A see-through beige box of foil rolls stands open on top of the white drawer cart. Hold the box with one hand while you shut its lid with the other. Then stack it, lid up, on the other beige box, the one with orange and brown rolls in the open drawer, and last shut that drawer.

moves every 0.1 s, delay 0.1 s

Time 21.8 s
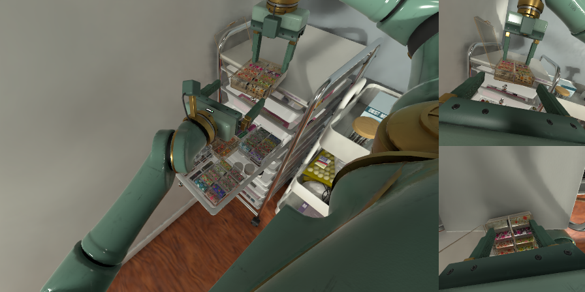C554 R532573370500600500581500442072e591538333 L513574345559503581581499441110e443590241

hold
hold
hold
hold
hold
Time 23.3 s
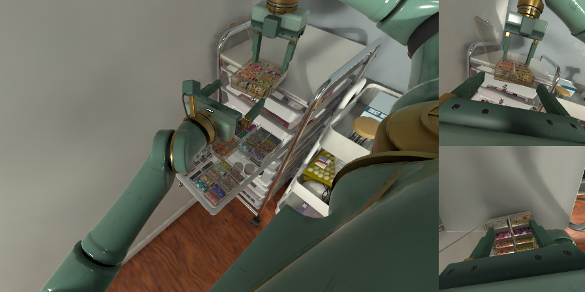C554 R532573370500600500581500442072e591538333 L513574345559503581581499441110e443590241

hold
hold
hold
hold
hold
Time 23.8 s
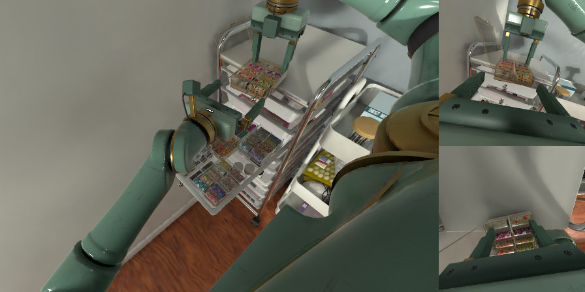C554 R532573370500600500581500442072e591538333 L513574345559503581581499441110e443590241

hold
hold
hold
hold
hold
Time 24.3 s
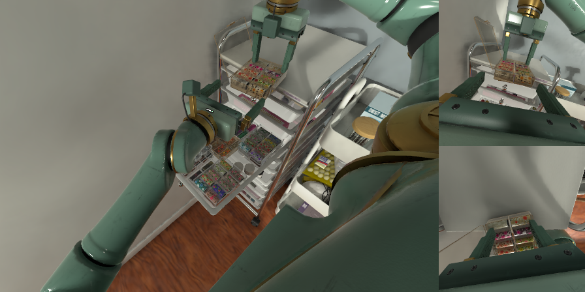C554 R532573370500600500581500442072e591538333 L513574345559503581581499441110e443590241

hold
hold
hold
hold
hold
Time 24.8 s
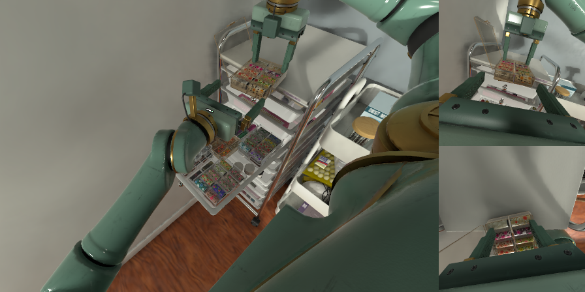C554 R532573370500600500581500442072e591538333 L513574345559503581581499441110e443590241

hold
hold
hold
hold
hold
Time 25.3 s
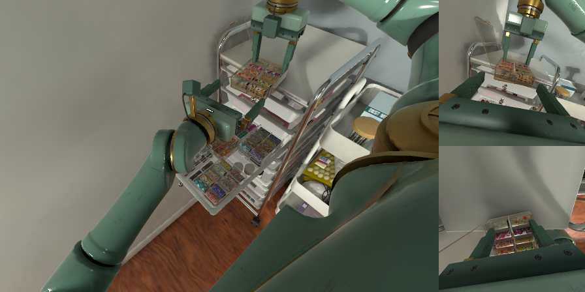C554 R532573370500600500581500442072e591538333 L513574345559503581581499441110e443590241

hold
hold
hold
hold
hold
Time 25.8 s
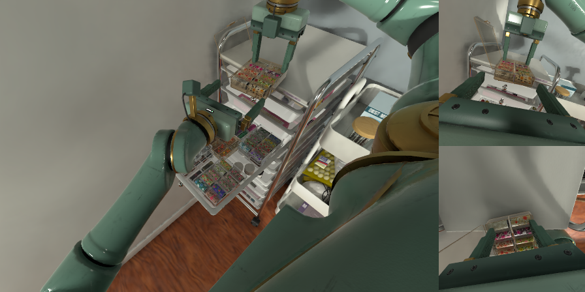C554 R532573370500600500581500442072e591538333 L513574345559503581581499441110e443590241

hold
hold
hold
hold
hold
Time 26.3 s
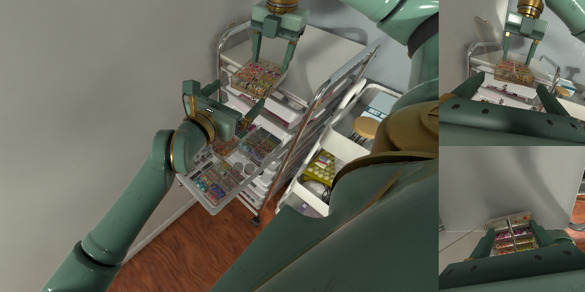C554 R532573370500600500581500442072e591538333 L513574345559503581581499441110e443590241

hold
L502501501
L504501502
L507502504500501500500
L508502506
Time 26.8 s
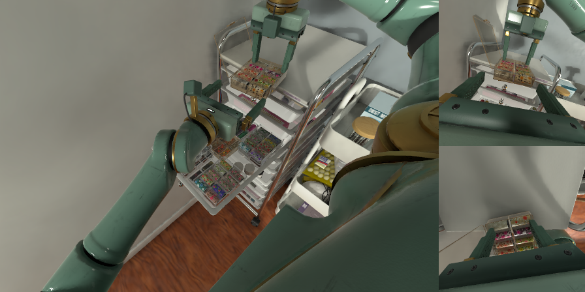C554 R532573370500600500581500442072e591538333 L514574346559503581581499441110e444589242

L509502508
L510502510
L509501510
L507500510e504489509
L505500507
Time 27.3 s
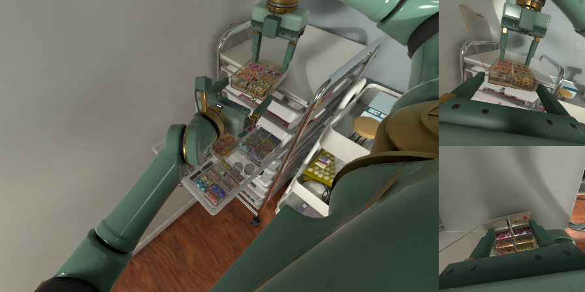C554 R532573370500600500581500442072e591538333 L519575351559503580580499441110e448585247

L503500505
L502500502
hold
hold
L500500500500500500482
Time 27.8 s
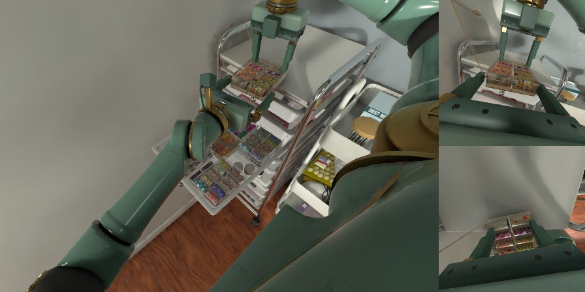C554 R532573370500600500581500442072e591538333 L520576352559503580580499441110e448584248

hold
hold
hold
hold
hold
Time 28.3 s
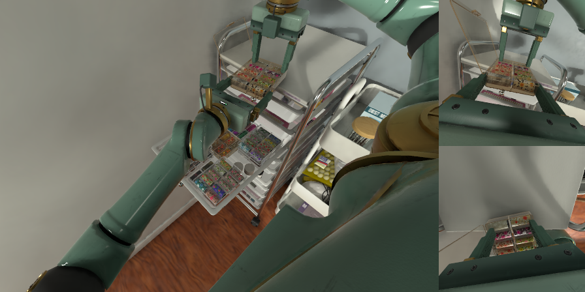C554 R532573370500600500581500442072e591538333 L520576352559503580580499441098e448584248

R500498499 L500499500500500500490
R500494499
R497484497500501500500
R494473495
R491463492
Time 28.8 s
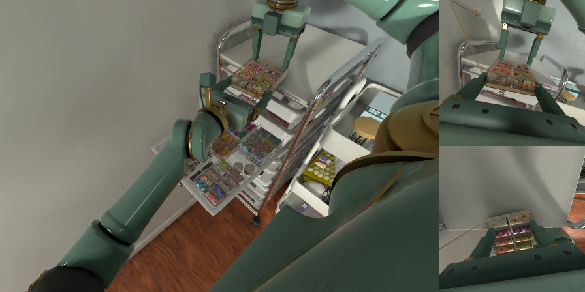C554 R531568369500600500581500441072e589537334 L520575352559504580580499441098e448583248

R489459491e486483509
R488465493e489475505 Le500499501
R488472495499500500500e492471502 Le499499501
R490477496e494471499 Le499500500
R487479500e491471499
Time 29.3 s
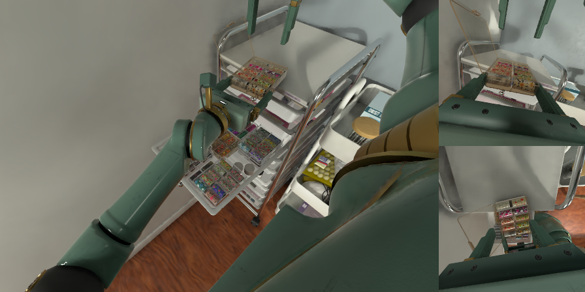C554 R525551366500600500581500441072e584525336 L520576352559504580580499440098e448583248

R479481506e482472503 L500500499
R469486514e472473506
R462492522e463479509
R461498526
R463500525
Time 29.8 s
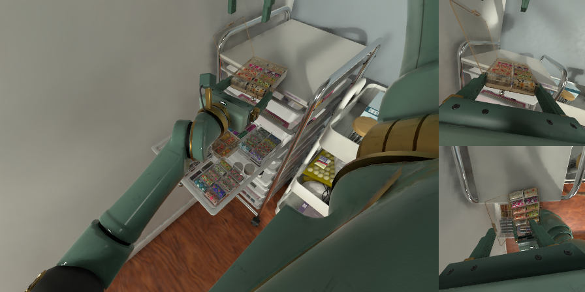C554 R511543373501600499581499441072e568512340 L520575352559503580580499441098e448584248

R469501521
R478501514
R487501508
R494500503
hold
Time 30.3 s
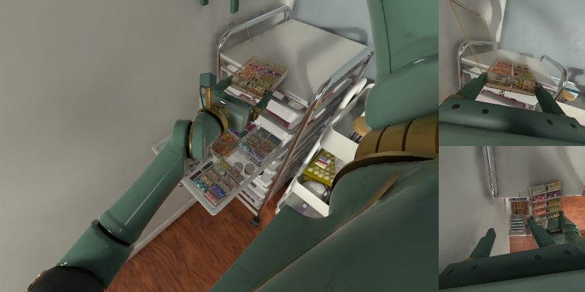C554 R499543381500600499581499441072e555511342 L520575352560503580580499440098e448583248

hold
R501500500
hold
hold
R501499499
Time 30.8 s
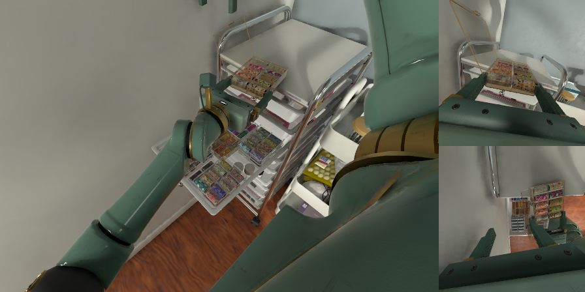C554 R499543381500600500581500441072e555511342 L520575352560503580580499440098e448583248

hold
hold
R500499500
hold
R500499499500500500460
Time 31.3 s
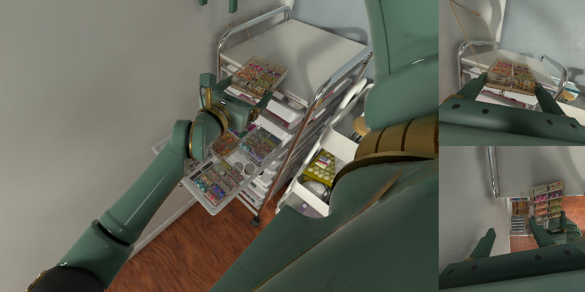C554 R499543381500600500581500441072e555511342 L520575352559503580580499441098e448583248

R500499499500500500460
R500499500500500500460
R500500500500500500474
R501500499
hold
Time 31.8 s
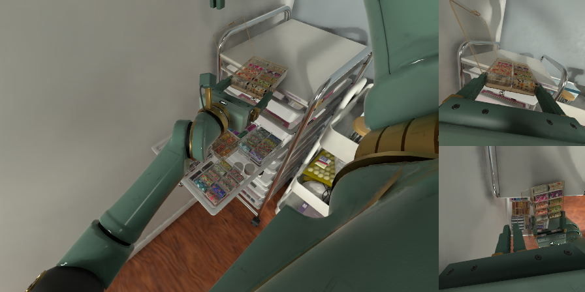C554 R499543381500600499581499441003e555511342 L520575352559503580580499441098e448583248

hold
R500500500
R500502500
R500509499
R500518499
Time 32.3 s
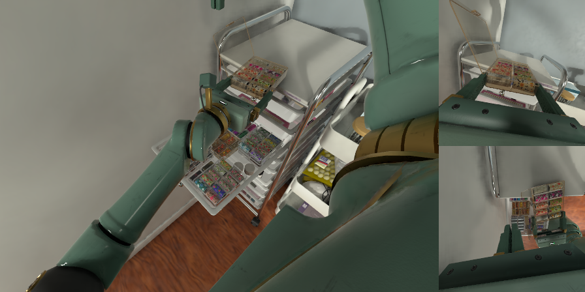C554 R499544381500600500581500441003e556512342 L520575352559503580580499441098e448583248

R503522497
R508521494
R515512488
R523503483
R528497480
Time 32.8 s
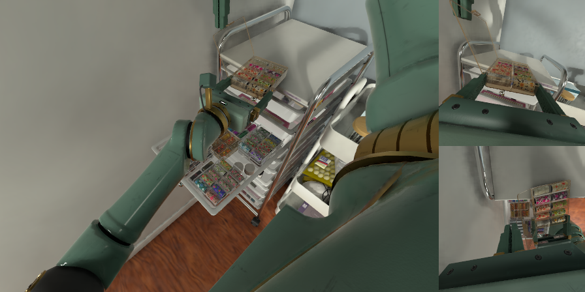C554 R503553378500600500581500441003e565517342 L520575352560503580580499440098e448583248

R530496478500500500500
R530498478
R530502478
R529507479
R527512480
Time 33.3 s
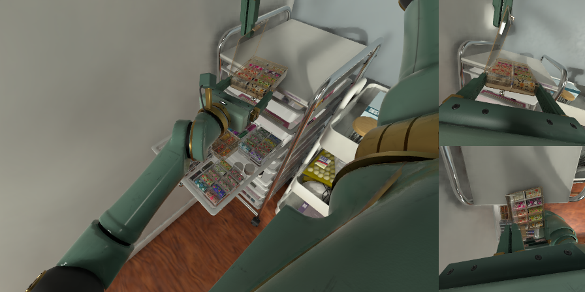C554 R518553367500600501581501441003e583522336 L520575352559503580580499441098e448583248

R524517482
R521521485
R517524488
R513525490
R508521493
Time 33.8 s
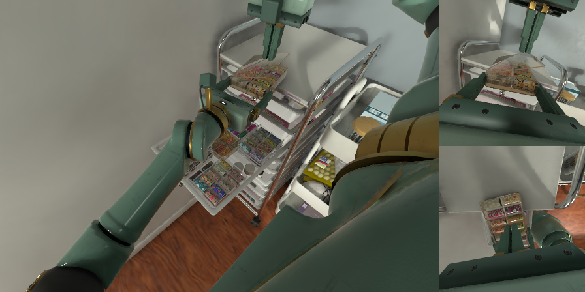C554 R529564359500600500581500441003e594531330 L520575352559503580580499441098e448583248

R505516495
R503511497
R502508499
R501505500
hold
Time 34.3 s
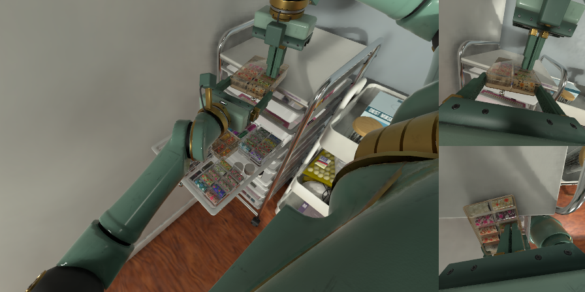C554 R532572357500600500581500441003e596533329 L520575352559503580580499441098e448583248

R499501500
hold
R496499503
R493497506
R491496508
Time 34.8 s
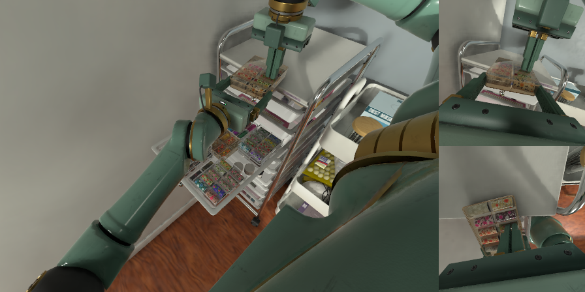C554 R530572358500600500581500441003e595533330 L520575352559503580580499441098e448584248

R490494509
R494494511
R498495514
R506497517
R511498519
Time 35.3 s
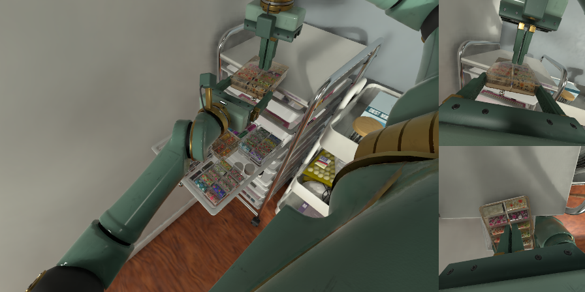C554 R528569364500600500581500441003e591530333 L520575352560503580580499440098e448583248

R512499517
R510499513
R506499507
R503499503
hold
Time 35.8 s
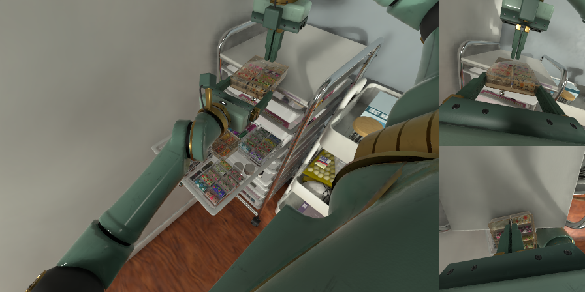C554 R532569371500600500581500441003e591531332 L520575352559503580580499440098e448583248

hold
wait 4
R499500499
hold
hold
hold
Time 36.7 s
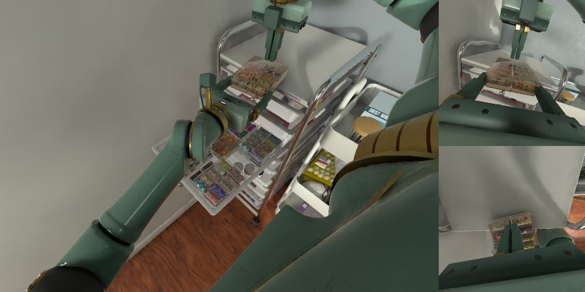C554 R532569371500600500581500441003e591531332 L520575352560503580580499440098e448583248

R500499499500500500540
R500499500500500500540
R499500500500500500540
R499500500500500500540
R499500499500500500540
R499500499500500500531
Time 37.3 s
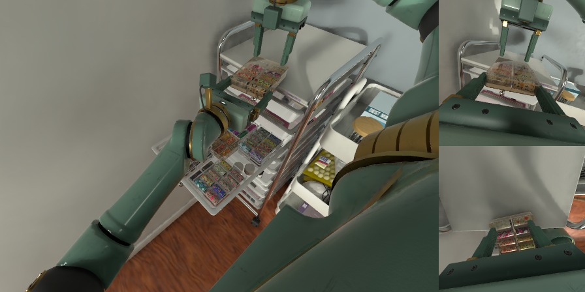C554 R532569372500600500581500441090e591531333 L520575352560503580580499440098e448583248

R500501499
R500503500
R500507500
R500511499
R501513499
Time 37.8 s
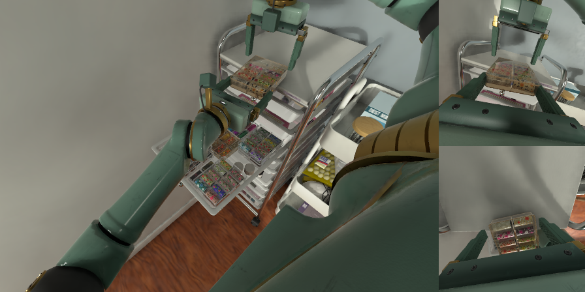C554 R532572372500600500581499441110e591531333 L520575352560503580580499440098e448583248

R501513499
R500510499
R500506500
R500503500
hold
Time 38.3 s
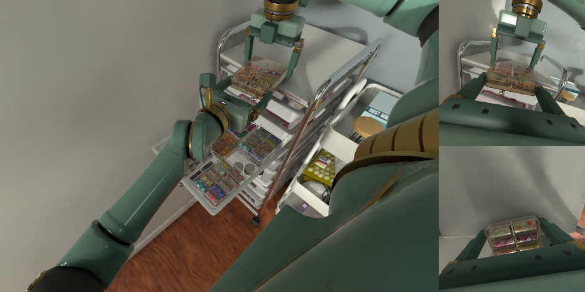C554 R532577372500600500581499441110e592532332 L520575352560503580580499440098e448583248

hold
hold
R500499499500500500460
R500499499500500500460
R500500499500500500460
R500500500500501501490
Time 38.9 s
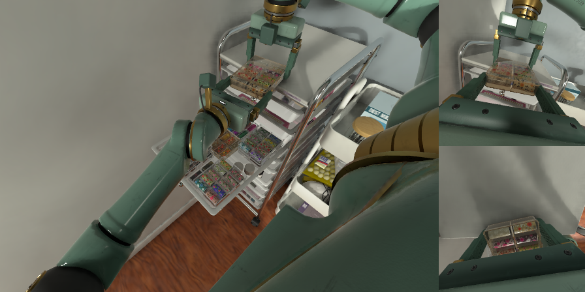C554 R532577371501600500581499441099e592533332 L520575352559503580581499441098e448584247

R500500500500501501490
R500499500500500500490
hold
hold
hold
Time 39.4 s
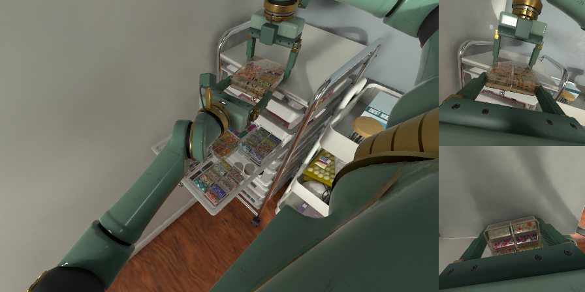C554 R532577372500600500581499441099e592533332 L520575352559503581581499441098e448584248

hold
L500499499500501500512
hold
L500499500
hold
L500500498
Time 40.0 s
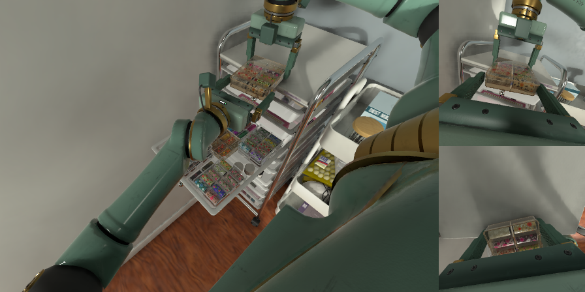C554 R532577372500600500581500441099e592533332 L520575352560503580580499440110e448583248

L498500497
L494499492
L490498485
L483498477499499501500
L478498469499498501500
